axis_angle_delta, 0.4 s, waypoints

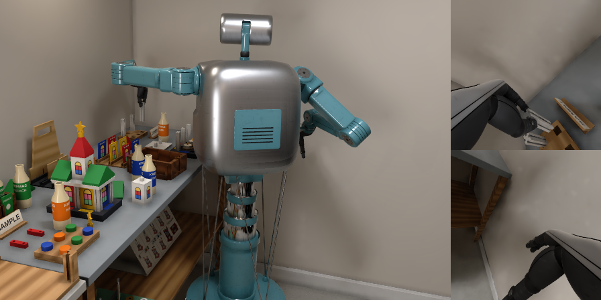R 249 -350 0, -9 0 -100, 100 0 -9, 96, tips 15 -12 123, 21 106 124, 4 106 125. L 630 359 167, 0 0 -100, -87 50 1, 5, tips 15 -33 124, 16 -60 125, 7 -45 63. Base. Camera -1628 511 664, 92 -24 -31, -24 -97 4

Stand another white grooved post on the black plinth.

right position: 0.0 0.0 0.0
left position: -1.7 -2.6 9.1; rotation: 0.14 0.04 -0.99 13.4; gripper: 0.0; thumb: 0.1 -1.1 -0.3; index: 0.2 1.0 -0.3; middle: 0.0 0.0 0.0
